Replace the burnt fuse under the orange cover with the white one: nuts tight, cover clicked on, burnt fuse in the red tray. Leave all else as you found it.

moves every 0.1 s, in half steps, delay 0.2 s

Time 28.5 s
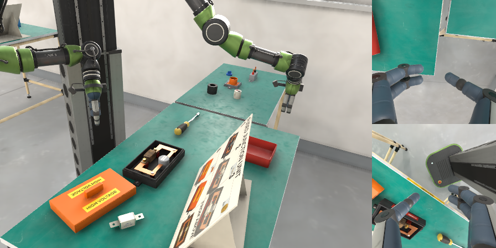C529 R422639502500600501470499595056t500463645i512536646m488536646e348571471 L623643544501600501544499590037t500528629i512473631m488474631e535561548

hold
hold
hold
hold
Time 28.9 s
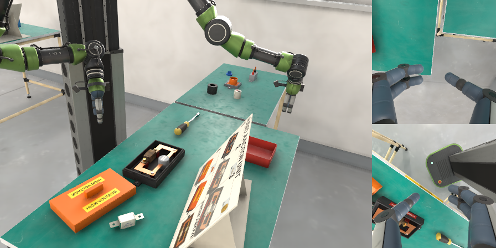C529 R424639504500600500470500595056t500463645i512536646m488536646e349571471 L624644546500600500544500590037t500528629i512473631m488474631e536562549

hold
R502500503
R513500508500498500500
R530502511500494500500
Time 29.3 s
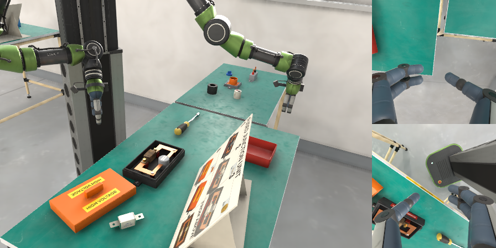C529 R423639503500600500470500595056t500463645i512536646m488536646e349571471 L624644545500600500544500590037t500528629i512473631m488474631e536561548

R564504523500488500500
R598506533500480500500
R629506542499472498500 L497498500
R647506549499464498500
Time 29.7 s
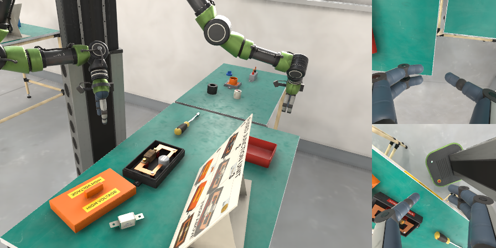C529 R430640506500600500466499594056t500463645i512536646m488536646e351573474 L624644545500600500544500590037t500528629i512473631m488474631e536561548

R656506552499456498500
R659508553499452498500
R658508551500450497500
R658508551500450497500
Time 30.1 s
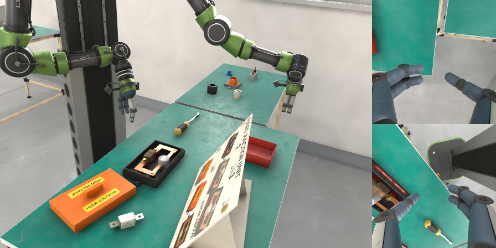C529 R454641514499600500447500585056t500463645i512536646m488536646e366580487 L624644546500600500544500590037t500528629i512473631m488474631e536562548

R658506551500452497500
R655508551500454497500
R644514549502460499500
R625522543502466499500
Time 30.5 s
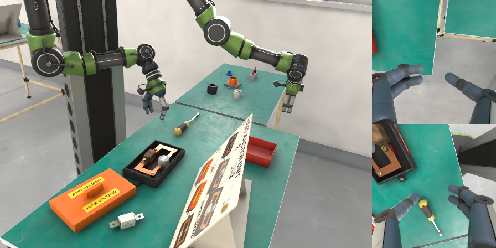C529 R481643522499600500426500567056t500463645i512536646m488536646e386583498 L624644545500600500544500590037t500528629i512473631m488474631e535562548

R592536532500474497500
R561548523500480497500
R529548513
R510538507502494499500
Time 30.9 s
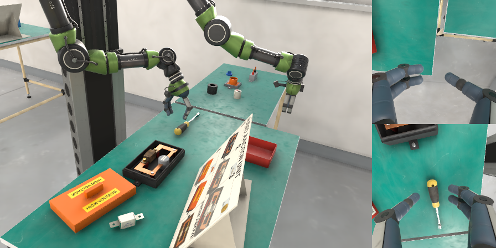C529 R501647529499600499414499551056t500463645i512536646m488536646e405581506 L624644546500600500544500590037t500528629i512473631m488474631e535562548

R500522503
hold
hold
hold
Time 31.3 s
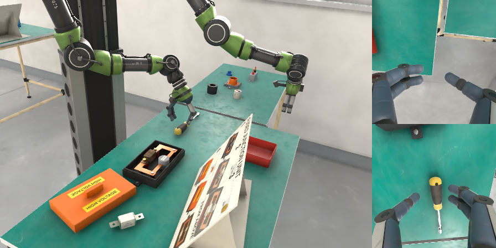C529 R504653530499600500412499548056t500463645i512536646m488536646e410580507 L624644545500600500544500590037t500528629i512473631m488474631e535562548

hold
hold
R494498499
hold
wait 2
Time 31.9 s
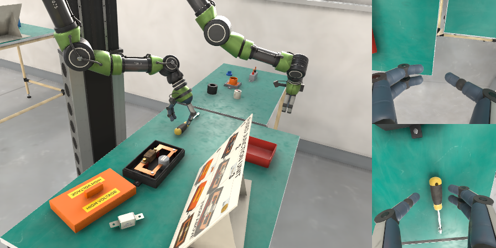C529 R504653530500600500412500548056t500463645i512536646m488536646e410580507 L624644545500600500544500590037t500528629i512473631m488474631e535562548

hold
R496514505499498498500
R495532511499496498500
R495556514
R495568511500496500500
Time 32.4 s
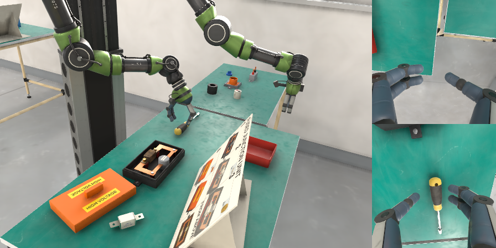C529 R504654530500600500412500548056t500463645i512536646m488536646e409580507 L624644545500600500544500590037t500528629i512473631m488474631e535562548

R496562508
R496546505
R497524502
hold
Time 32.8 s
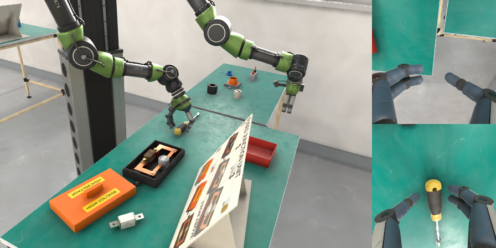C529 R504665532500600500411500546056t500463645i512536646m488536646e412579509 L624644545500600500544500590037t500528629i512473631m488474631e535562548

hold
Rt500504500i500496500m500496500
R497500500t500505500i500495500m500495500
R497500500t500505500i500495500m500495500
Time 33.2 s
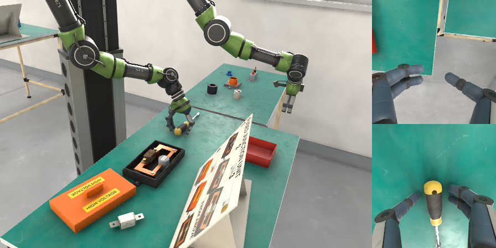C529 R504667532500600500411500546056t500463645i512536646m488536646e413579509 L624644545500600500544500590037t500528629i512473631m488474631e535562548

Rt500505500i500495500m500495500
Rt500505500i500495500m500495500
Rt500505500i500495500m500495500
Rt500505500i500495500m500495500
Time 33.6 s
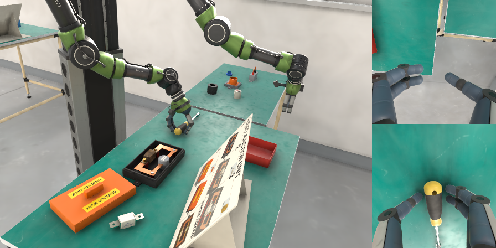C529 R504667532500600500411500546044t500469645i512530647m488530647e413579509 L624644545500600500544500590037t500528629i512473631m488474631e535562548

Rt500505500i500495500m500495500
Rt500505500i500495500m500495500
Rt500500501i500495500m500495500
Rt500499500i500495500m500495500
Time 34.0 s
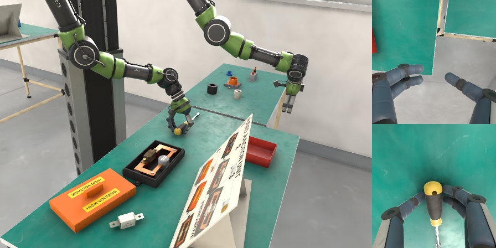C529 R503667532500600500411500546032t500475646i512524646m488524647e413579509 L624644545500600500544500590037t500528629i512473631m488474631e535562548

Ri500495500m500501500
Ri500495500m500501500
Ri500495500
Rt500504499i500499499m500497499
Ri500499499m500496499
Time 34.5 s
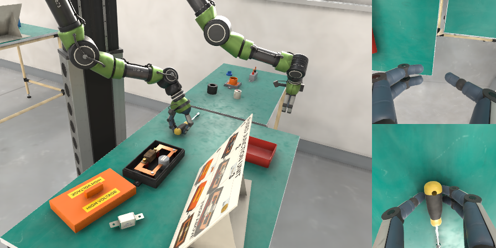C529 R503667532500600500411500546030t500474646i512518647m488523647e413579509 L624644545500600500544500590037t500528629i512473631m488474631e535562548

hold
Ri500497499
hold
hold
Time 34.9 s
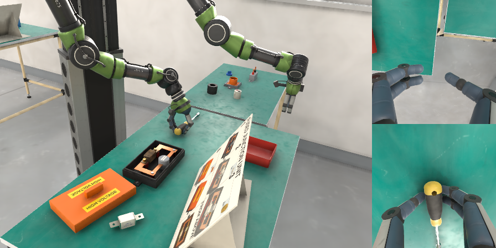C529 R504667532500600500411500546028t500475645i512518646m488522646e413579509 L624644545500600500544500590037t500528629i512473631m488474631e535562548

R498488501
R497476502
R498456504
R500440507
R505422514
R508410521
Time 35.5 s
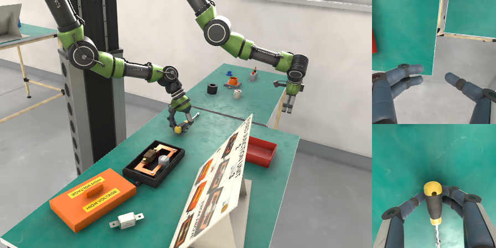C529 R503664532500600500411500546028t500475645i512518646m488522646e412579509 L624644545500600500544500590037t500528629i512473631m488474631e535562548

R512400531
R518398539
R524400550
R527406557
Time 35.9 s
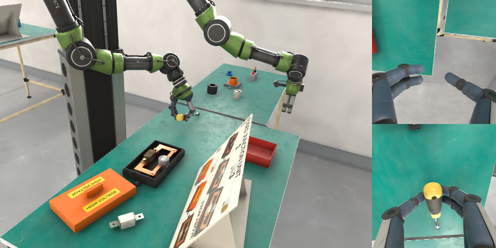C529 R505650535500600500411500546028t500475645i512517646m488522647e411580509 L624644545500600500544500590037t500528629i512473631m488474631e535562548

R531412567i500499500
R533420573
R537430579
R541438584
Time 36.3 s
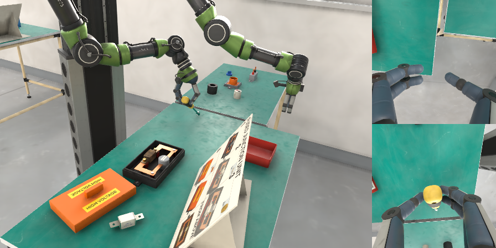C529 R510635544500600500411500546028t500475645i512517646m488522647e416577513 L624644545500600500544500590037t500528629i512473631m488474631e535562548

R540450587
R542460588
R540470587
R539478585
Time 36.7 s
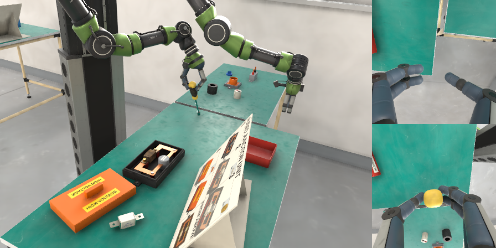C529 R517624557500600500411500546027t500475645i512517646m488522647e426571522 L624644545500600500544500590037t500528629i512473631m488474631e535562548

R535488576
R528494563
R518496542m500496499
hold
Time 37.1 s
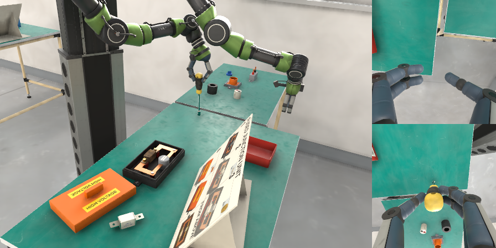C529 R524620571500600499411500546027t500476645i512517646m488522647e436562531 L624644545500600500544500590037t500528629i512473631m488474631e535562548

hold
hold
hold
hold
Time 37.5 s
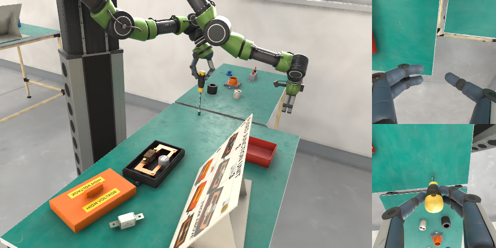C529 R526620576500600500411500546026t500476645i512517646m488521647e439558535 L624644545500600500544500590037t500528629i512473631m488474631e535562548

R497500500
R499500498
hold
R499500498m500497499
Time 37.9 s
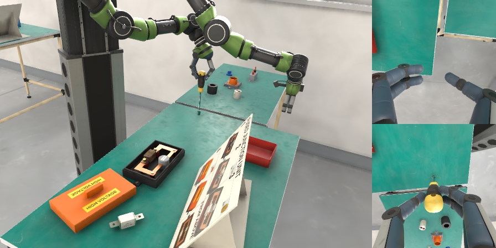C529 R526620576500600500411500546026t500476645i512517646m488521647e439558535 L624644545500600500544500590037t500528629i512473631m488474631e535562548

Rt500501500m500499500
Rt500499500i500501500m500501500
Rt500498500i500503500m500503500
Rt500496500i500504500m500504500
Rt500495500i500505500m500505500
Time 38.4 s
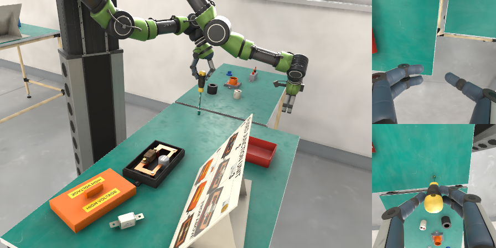C529 R527620576500600500411500546028t500475645i512517646m488522647e440558535 L624644545500600500544500590037t500528629i512473631m488474631e535562548

Rt500497500i500508500
Rt500499500
R497500500
R498510501
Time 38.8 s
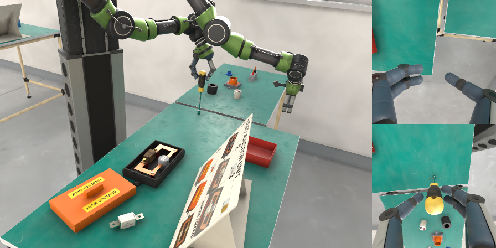C529 R527620576500600500411500546038t500471645i512524646m488527647e440558535 L624644545500600500544500590037t500528629i512473631m488474631e535562548

R501520504i500501500
R505528506
R505530506
R504522505
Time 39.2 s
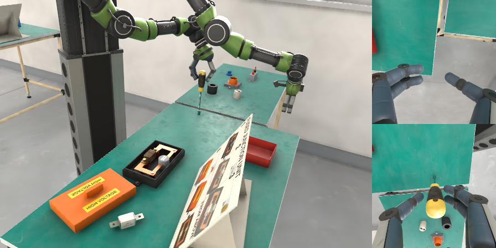C529 R527622576500600500411500546040t500471645i512527646m488527647e440557535 L624644545500600500544500590037t500528629i512473631m488474631e535562548

hold
hold
Rt500504500i500497500m500496500
Rt500505500i500496500m500495500
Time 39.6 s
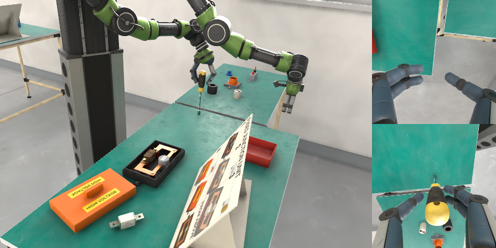C529 R528626577500600500411500546040t500471645i512527646m488527647e442555537 L624644545500600500544500590037t500528629i512473631m488474631e535562548

Ri500496500m500495500
Rt500505500i500496500m500495500
Rt500505500i500496500m500495500
Ri500496500m500498500
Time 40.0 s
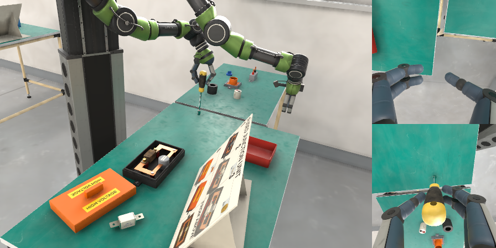C529 R528626577500600500411500546031t500475645i512524646m488523647e442555537 L624644545500600500544500590037t500528629i512473631m488474631e535562548

Rt500499500i500496500m500500499
Ri500496501
Ri500496501
Ri500498500
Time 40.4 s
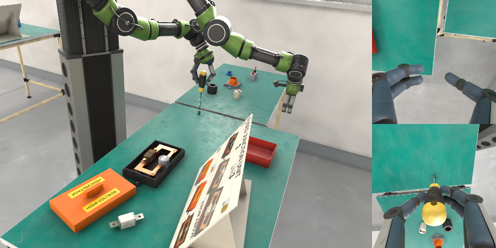C529 R528626577500600500411500546027t500477646i512520646m488523647e442555537 L624644545500600500544500590037t500528629i512473631m488474631e535562548

Rt500505499i500499499m500498500
hold
Ri500499499
Ri500497499m500497499
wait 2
Rt500508498i500493498m500493499
Rt500515495i500488496m500488497
Rt500520492i500483494m500483495
R497496500m500484494
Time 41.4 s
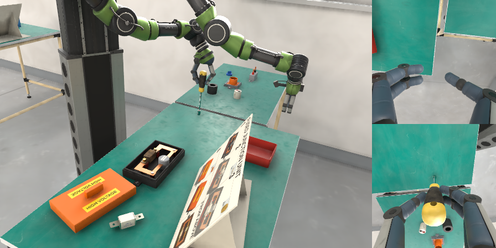C529 R528626577500600500411500546025t500478645i512518647m488522646e442555537 L624644545500600500544500590037t500528629i512473631m488474631e535562548

R497488500t500520492m500483494
R497474500
R496452501i500483493
R491430501
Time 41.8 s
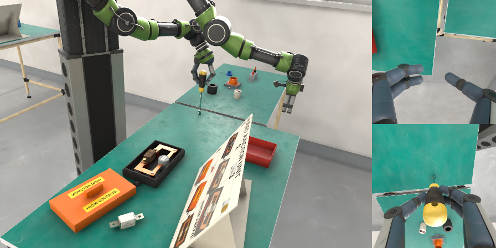C529 R528626577500600500411500546023t500479645i512517646m488521646e442555537 L624644545500600500544500590037t500528629i512473631m488474631e535562548

R468410503500504500500t500521491i500482493m500481493
R440404509500508500500t500524490i500480492m500479492
R398422517500510500500t500526488i500478491m500477491
R369450520500514500500t500527487i500477490m500476490
